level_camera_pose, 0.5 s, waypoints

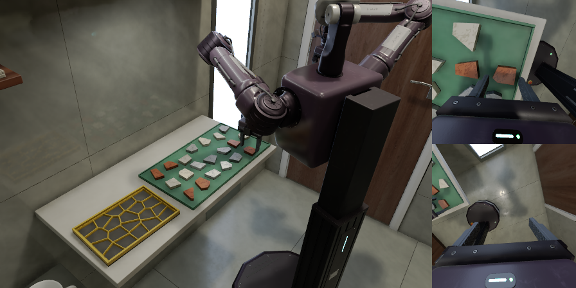R 490 595 1459, 0 100 0, 83 0 56, 110. L 177 865 1262, -1 100 -1, 83 0 -55, 65. Base. Camera 908, 2 56 83, 100 -3 0
R623649615500600500583500556110 L544716565499600499583500445065 B500500500

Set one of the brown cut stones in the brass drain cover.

L544719565499600500584501446065
